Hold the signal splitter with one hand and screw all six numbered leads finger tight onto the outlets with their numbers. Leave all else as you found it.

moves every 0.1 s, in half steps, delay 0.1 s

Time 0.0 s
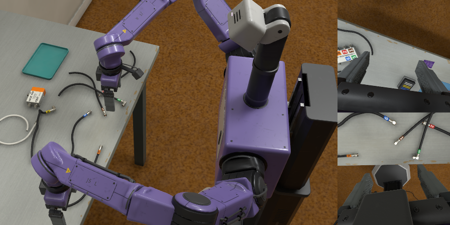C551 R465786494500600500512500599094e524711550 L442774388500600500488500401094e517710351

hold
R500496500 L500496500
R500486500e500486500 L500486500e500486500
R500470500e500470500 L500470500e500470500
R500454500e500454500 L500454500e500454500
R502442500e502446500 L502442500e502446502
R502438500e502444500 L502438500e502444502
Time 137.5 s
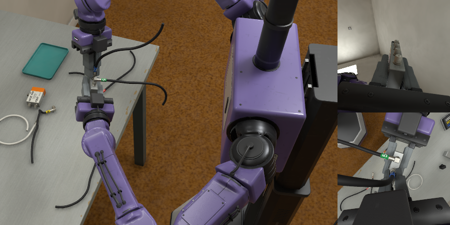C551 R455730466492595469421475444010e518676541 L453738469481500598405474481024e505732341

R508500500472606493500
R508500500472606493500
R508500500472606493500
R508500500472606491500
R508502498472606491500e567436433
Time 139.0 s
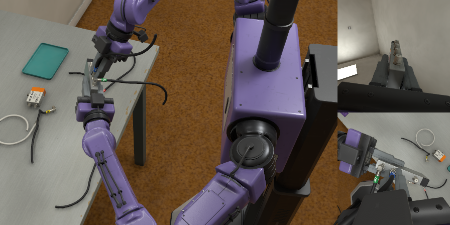C551 R458731466455586474433487573010e544654529 L454738469480500598405474481024e505732341

hold
hold
R502498498510464504510
R498498500518428505505
R496498502526400505500
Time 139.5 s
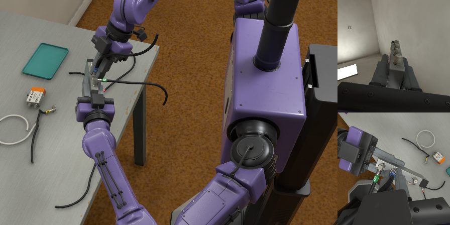C551 R458731465457586472426484565021e543654530 L454738468480500598405474481024e505733341

R490500508528394507500
R492500504528394507500
R494498500526394507500
R494496496528394507500
R494498498528392507500
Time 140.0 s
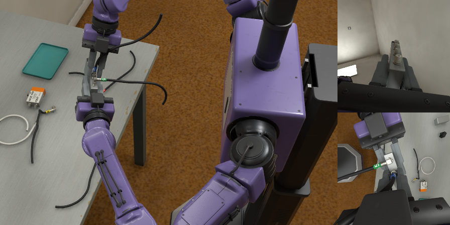C551 R456730466479591465404474489015e528668544 L453738469480500598405474481024e505732341

R494500498528392507500
R494500496528392507500e446540466
R496498494528394507500
R498498492526400507500
R500500494518430505500
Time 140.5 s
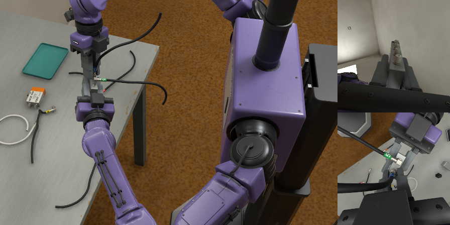C551 R455730465499597477446481418015e516678538 L453738469480500598405474481024e505732341

hold
hold
hold
R500498502500500500500
hold
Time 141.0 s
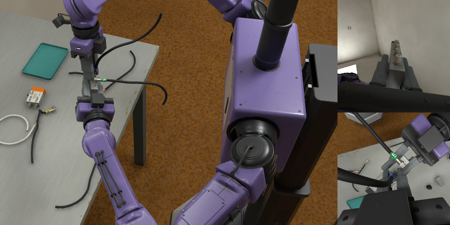C551 R455730465502599483466485407015e513679534 L453738469480500598405474481024e505732341

hold
R502500504490536498484
R502500508480572495500
R504500508472600493500e538482552
R506500508472606491500
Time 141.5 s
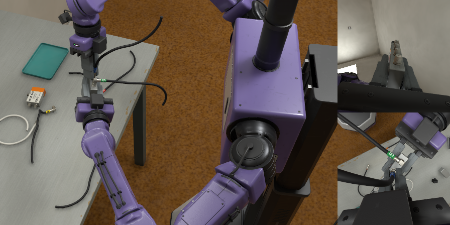C551 R455730465499597476444480420011e515678537 L453738468481500598405474481024e505732341

R506500506472606493500 L502498502502500500500
R506500502472606493500
R508500500472606493500
R508500500472606491500 L502498498
R508500500472606491500e561442481
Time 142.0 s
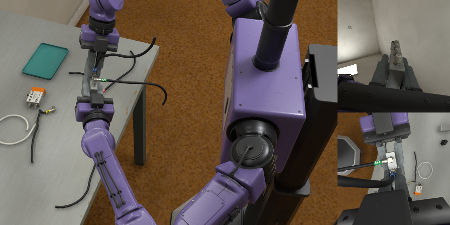C551 R456730466478591465404473491010e526671545 L453738469481500598405474482024e505733342

R508500500472606491500
R508500498472606491500
R508502498474600491500
R506500498482570495500
R502500500490536496500
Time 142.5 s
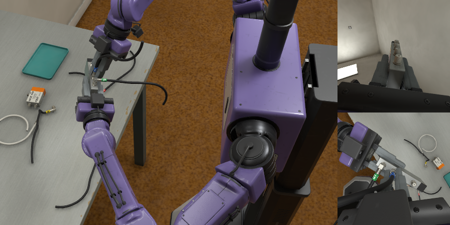C551 R458731466457586472427485566010e540657535 L454738469481500598405474482024e505733341

R500500502
hold
hold
hold
R502498500510464502510
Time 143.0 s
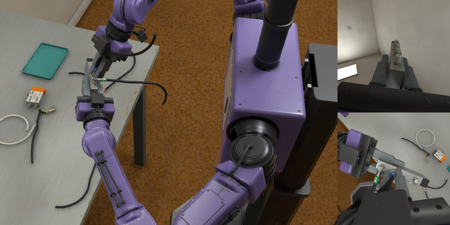C551 R457731466455585473433488573010e543654530 L453738469481500598405474481024e505733342

R498498502520428505505
R494498504526402507500
R490500506526394507500
R492500504528392507500
R494498500528392507500
